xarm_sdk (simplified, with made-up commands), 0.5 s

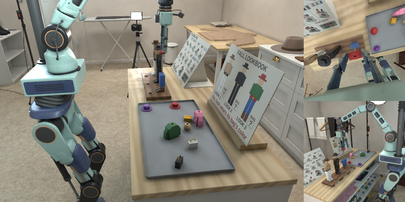R 518 191 281, -4 1 -100, -1 -100 -1, 51. Base. Camera 319 -1039 586, 9 89 -45, 99 -11 -2
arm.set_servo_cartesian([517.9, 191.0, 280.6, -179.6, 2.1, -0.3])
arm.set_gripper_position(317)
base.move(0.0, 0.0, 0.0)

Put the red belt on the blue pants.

arm.set_servo_cartesian([520.9, 191.0, 279.9, -178.8, 6.1, -0.2])
arm.set_gripper_position(267)
base.move(0.1, 0.0, 0.0)
